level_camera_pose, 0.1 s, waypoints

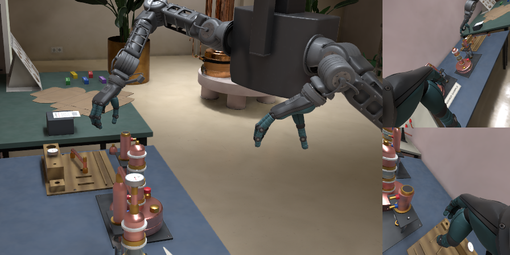R -272 595 1617, 0 100 2, -70 2 -72, 50, tips 15 14 124, 24 79 125, 6 79 125, -10 40 66. L 254 454 1148, 0 100 0, 99 1 -16, 96, tips 15 12 123, 21 -106 124, 4 -106 125, -13 -107 122. Base. Camera 851, 2 35 94, 100 -5 0
R432649654500600502430502428050t500500500i500500500m500500500r500500500 L564613537500600500599501484096t500500500i500500500m500500500r500500500 B500500500

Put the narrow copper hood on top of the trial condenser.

R430653661500600501444501417050m500499500r500500499 L564614537500600500599500485096
